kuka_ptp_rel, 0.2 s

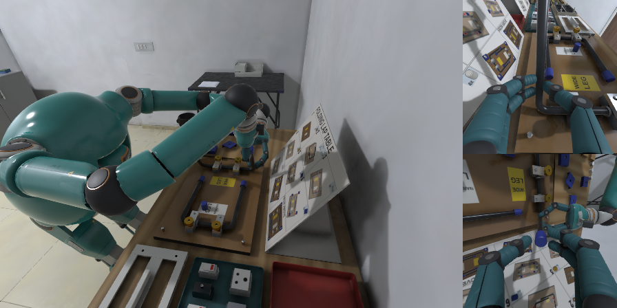R joints 118 43 -52 65 106 -87 -39, 621 8 199, 0 56 -83, 0 83 56, 25, tips 0 -21 145, 12 20 146, -12 21 146. L joints 91 59 -52 68 -45 69 -164, 625 105 72, -3 -87 -50, -100 3 0, 7, tips 0 12 145, 12 -12 146, -12 -12 146. Torso joints 348. Base. Camera 694 -572 563, -18 82 -55, 98 19 -4

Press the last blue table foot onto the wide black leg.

R: PTP_REL {A1 0.15, A2 0.18, A3 0.12, A4 0.01, A5 0.11, A6 -0.26, A7 0.02}
R: GRIP(28.3)
R: SET_thumb({thumb_x 0.0, thumb_y -0.3, thumb_z 1.3})
R: SET_middle({middle_x 0.0, middle_y -1.6, middle_z -0.6})
L: GRIP(0.0)
